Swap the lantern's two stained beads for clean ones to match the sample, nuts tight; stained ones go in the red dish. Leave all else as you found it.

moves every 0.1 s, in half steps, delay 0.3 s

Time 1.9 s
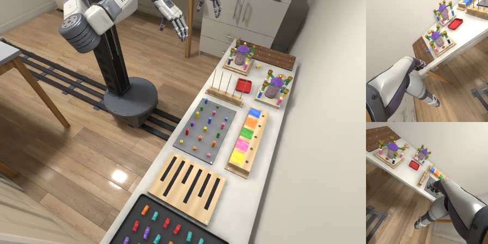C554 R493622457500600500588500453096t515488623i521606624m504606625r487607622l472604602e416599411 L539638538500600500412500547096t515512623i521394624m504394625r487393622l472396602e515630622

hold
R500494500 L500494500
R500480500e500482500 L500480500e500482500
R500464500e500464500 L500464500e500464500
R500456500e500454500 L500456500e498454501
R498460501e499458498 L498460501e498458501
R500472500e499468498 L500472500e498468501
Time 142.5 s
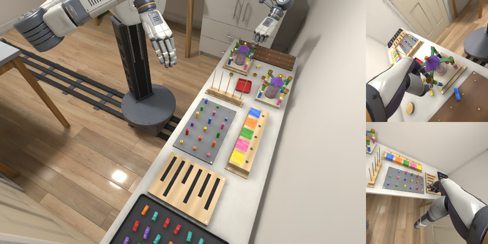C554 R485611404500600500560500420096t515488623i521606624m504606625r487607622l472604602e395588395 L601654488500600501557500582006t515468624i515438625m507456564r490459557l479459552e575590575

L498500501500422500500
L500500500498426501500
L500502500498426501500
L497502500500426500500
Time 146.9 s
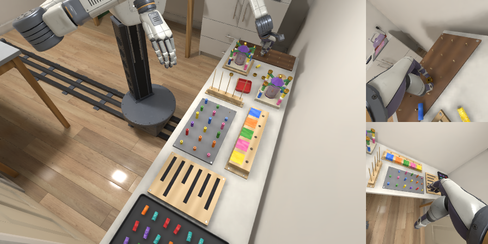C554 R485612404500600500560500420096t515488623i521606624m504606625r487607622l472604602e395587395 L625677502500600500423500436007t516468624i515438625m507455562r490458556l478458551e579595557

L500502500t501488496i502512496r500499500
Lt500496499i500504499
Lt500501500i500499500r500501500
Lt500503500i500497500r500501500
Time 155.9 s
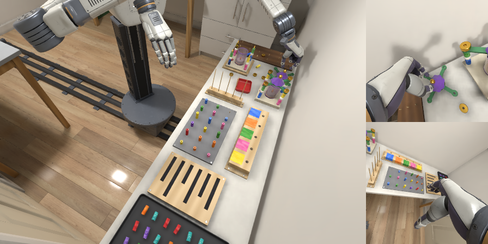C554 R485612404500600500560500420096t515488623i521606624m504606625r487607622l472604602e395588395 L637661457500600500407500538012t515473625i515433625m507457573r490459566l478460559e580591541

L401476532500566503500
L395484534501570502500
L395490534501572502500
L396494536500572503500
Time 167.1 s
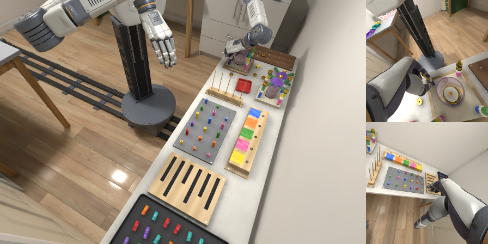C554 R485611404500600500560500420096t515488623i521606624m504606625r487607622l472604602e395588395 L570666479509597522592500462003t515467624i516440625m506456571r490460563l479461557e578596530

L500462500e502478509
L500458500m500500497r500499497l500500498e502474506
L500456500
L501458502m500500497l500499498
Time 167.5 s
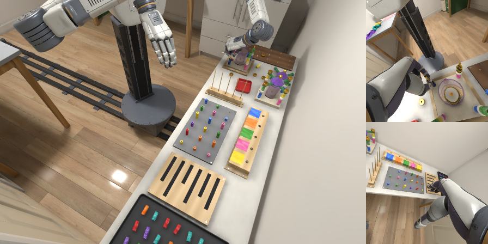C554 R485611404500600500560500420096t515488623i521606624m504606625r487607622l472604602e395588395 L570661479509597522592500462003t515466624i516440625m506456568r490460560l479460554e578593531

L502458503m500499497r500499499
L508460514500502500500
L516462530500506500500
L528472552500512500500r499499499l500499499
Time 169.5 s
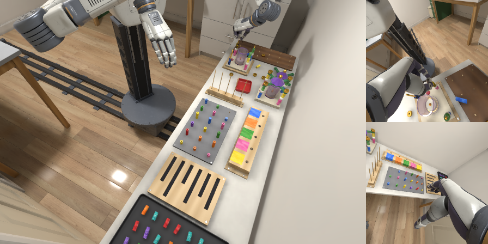C554 R485611404500600500560500420096t515488623i521606624m504606625r487607622l472604602e395588395 L580651499512597521586500449004t515466624i516440625m507455563r490458556l478458551e580586549

hold
L500504500
hold
hold
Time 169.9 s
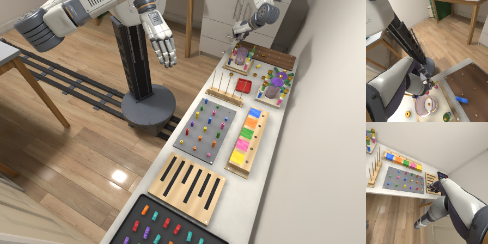C554 R485611404500600500560500420096t515488623i521606624m504606625r487607622l472604602e395588395 L580653499512597521586500449004t515466624i516440625m507455563r490458556l478458551e580587548

hold
L500506500t502492498r500499499
L500510500
L500512500
L500512500
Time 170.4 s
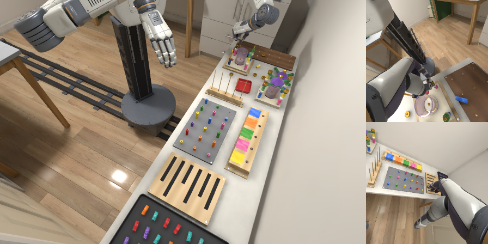C554 R485611404500600500560500420096t515488623i521606624m504606625r487607622l472604602e395588395 L580654499512597521586500449004t515466624i516440625m507455563r490458556l478458551e580587548

hold
hold
L500502500
L500502500
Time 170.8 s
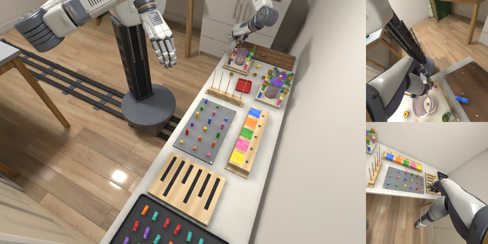C554 R485611404500600500560500420096t515488623i521606624m504606625r487607622l472604602e395588395 L580656499512597521586500449004t516467624i516440625m507455563r490457556l478458550e580588548

hold
hold
Lt500496499i500504499
Lt499500500i500501500
Lt500502500i500498500
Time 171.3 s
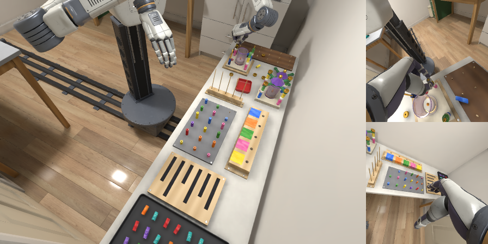C554 R485611404500600500560500420096t515488623i521606624m504606625r487607622l472604602e395588395 L580656499512597521586500449004t516467624i516440625m507455563r490457556l478458550e580588548

Lt500504500i500496500
Li500496500
Lt500503500m500500501r500500501l500500501
Lm500501505r500501504l500502504
Li499499500m500502507r500503505l501503504
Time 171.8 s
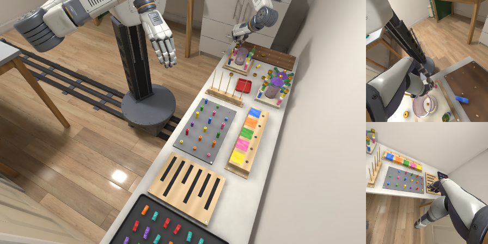C554 R485611404500600500560500420096t515488623i521606624m504606625r487607622l472604602e395588395 L580657499512597521586500449009t516470624i516436625m507455563r490457556l478458550e580588548

L500498500t499501500m500501507r500502506l500501504
L500494500m500502504r500501503l501500502
L499488498m500500502r500500502l500500502
L498480497502502499500m500500502r500500502
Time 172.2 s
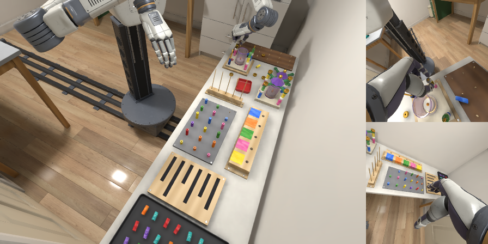C554 R485611404500600500560500420096t515488623i521606624m504606625r487607622l472604602e395588395 L580657499512597521586500449011t516472624i516434626m507457570r490460561l478461555e580588548

L493476488506506495500l500500502
L482478471512514493500m500499502r500500502e497480451
L471492449520526487500r500500502l501500502e491474408
L459512431527536479500m500499502r500500502e479474369
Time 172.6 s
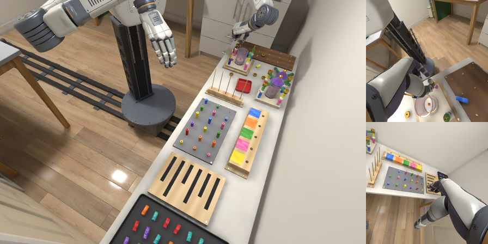C554 R485611404500600500560500420096t515488623i521606624m504606625r487607622l472604602e395588395 L580653498514597522585500448011t515472624i515434626m507458572r490460564l478461557e580587547

L454534424529538475500e465484355
L458550434524534476500l500500501e458502368
L470558452515526480500
L483556475509514488500
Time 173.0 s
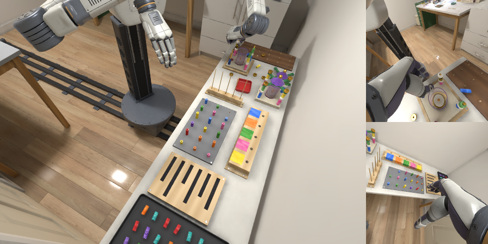C554 R485612404500600500560500420096t515488623i521606624m504606625r487607622l472604602e395587395 L573654485532589533571500430012t515472624i515434626m507457574r490460566l479461559e576582523

L491550489503506495500
L498542497
L499532498
L500524500
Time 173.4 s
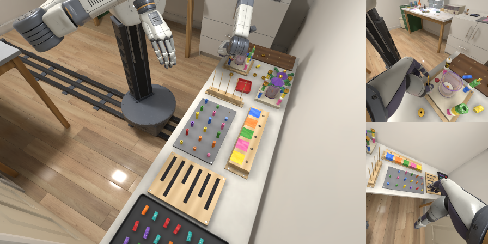C554 R485611404500600500560500420096t515488623i521606624m504606625r487607622l472604602e395587395 L569666479545582536562500421012t515472624i515434626m507456574r490460566l478461559e570588508

L500516500
L500508500
L500504500
hold
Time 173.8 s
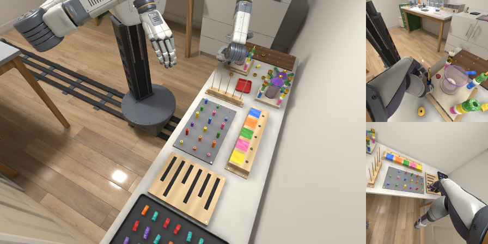C554 R485611404500600500560500420096t515488623i521606624m504606625r487607622l472604602e395587395 L569671478545582536562500421012t515472624i515434626m507456574r490460566l478461559e570592506

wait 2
Lt500496500i500505500
hold
Lt500496500i500506500
Lt500496500i501505500
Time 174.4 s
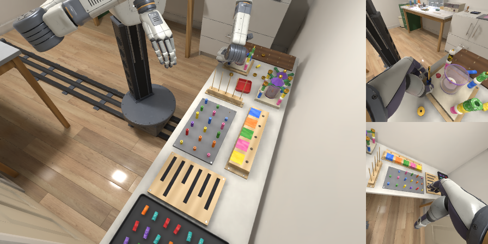C554 R485611404500600500560500420096t515488623i521606624m504606625r487607622l472604602e395587395 L569672478545582535562500421012t515472624i515434626m507456574r490460566l478461559e570592506

hold
Lt500496500
Lt500497499i500505498m500500499
Lt501493498i501509497m500500497r500500497l501500498
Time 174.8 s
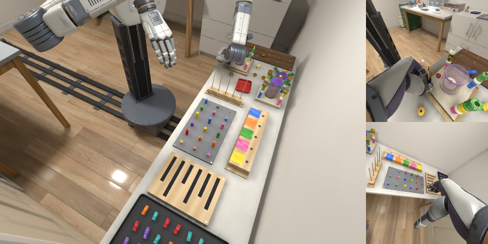C554 R485611404500600500560500420096t515488623i521606624m504606625r487607622l472604602e395587395 L569672478545582535562500421004t515468624i516440626m507456575r490460566l478461559e570592506

Lt501491497i502511496
Lm500500497r500500497l501500497
L500498500t501490497m500500497r500500497
L500492500i501510497m500500497r500500497l501500498
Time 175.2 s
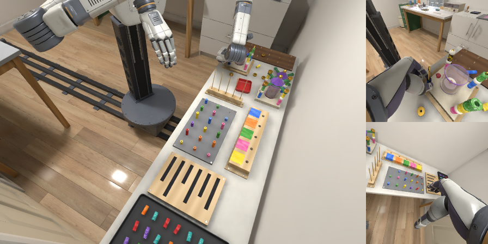C554 R485611404500600500560500420096t515488623i521606624m504606625r487607622l472604602e395587395 L569672478545582535562500421002t515467624i516442625m507456573r490460565l479461558e570592506

L500484500m500500497r500500497l500500498
Re500502500 L500476500e501480502
L500466500t501491497m500500497r500499497l500500498
L500460500
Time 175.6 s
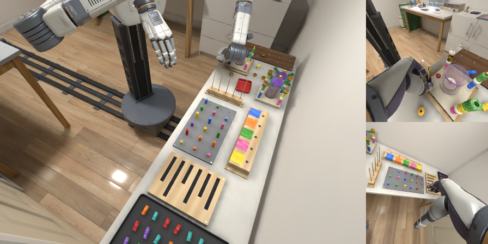C554 R485611404500600500560500420096t515488623i521606624m504606625r487607622l472604602e395587395 L569671478545582535562500421002t515466624i516442625m507456569r490460561l479460556e570591507

L500458500m500500497r500499497l500499498
L500460500
L500458500m500500497r500499498l500499498
L500458500
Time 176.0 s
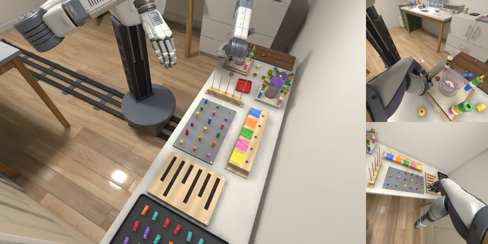C554 R485611404500600500560500420096t515488623i521606624m504606625r487607622l472604602e395588395 L569663478545582535562500421002t515466624i516442625m507456566r490459558l479460553e571586509

L502458499e501472507
L500458500m500499499r499498500l500499500
L499458498e498472504
L500460497e493464498
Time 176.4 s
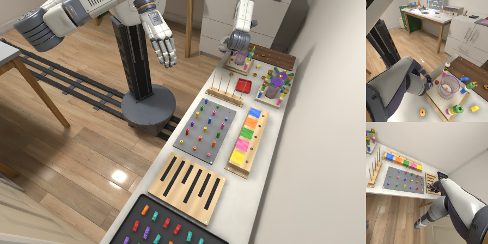C554 R485611404500600500560500420096t515488623i521606624m504606625r487607622l472604602e395588395 L569655478545582535562500421002t515467624i516442625m507456563r490458556l478459551e571581510

L505466491498492504500e493468498
L510476480493480508500e496484498
L519494465487462513500e502512499
L525510448479446519500e502528493
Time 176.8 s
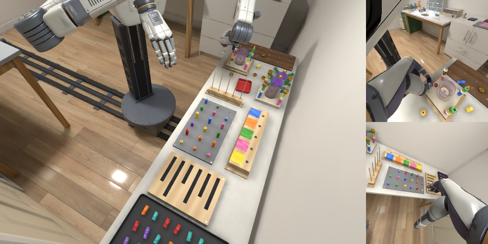C554 R485611404500600500560500420096t515488623i521606624m504606625r487607622l472604602e395588395 L569646478545582535562500421003t515467624i516442625m507455562r490457556l478458551e570575511

L530526438472434519500e504540499
L531534435468430517500e505542503
L531538435464428513500e511548514
L528538435462426510500
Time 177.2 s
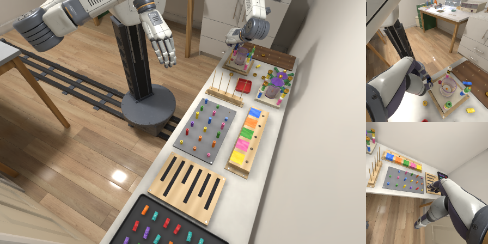C554 R485611404500600500560500420096t515488623i521606624m504606625r487607622l472604602e395588395 L572646470524590536583500444003t515467624i516443625m507455562r490457556l478458551e571579510

L526542436461426505500
L526544436460426498500
L524546436461428492500e523518558
L522548437463428488500e521516560
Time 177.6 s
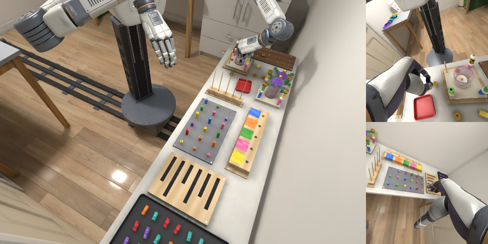C554 R485611404500600500560500420096t515488623i521606624m504606625r487607622l472604602e395588395 L577654455501598518600500493002t515466624i516443625m507455562r490457556l478458551e573589514

L517546444467436487500e516514553
L513544455473448488500
L508532468481464489500
L504522482489480493500
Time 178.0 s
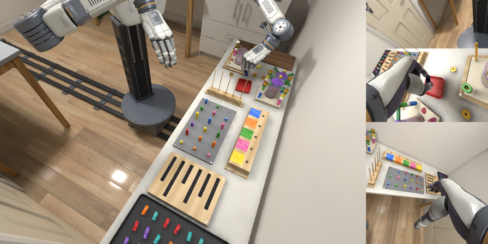C554 R485612404500600500560500420096t515488623i521606624m504606625r487607622l472604602e395588395 L583664441504600494590499544002t515466624i516443625m507455562r490457556l478458551e577593525

L501510492495492497500t501492498i501508497r500500499
Lt501495499i501504499m500500501r500501500
Lt501497499m500501503r500501502l501501501
L497500500t501496499m499501504r500501503l501501502
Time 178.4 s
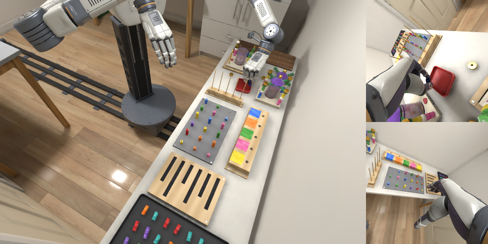C554 R485611404500600500560500420096t515488623i521606624m504606625r487607622l472604602e395588395 L585670435512598485578500563002t515466624i516443625m507455562r490457556l478458551e578594528

Li500504499l501501502
Lm500500502l500501502
L498508501498500497500
L497518502495500497500
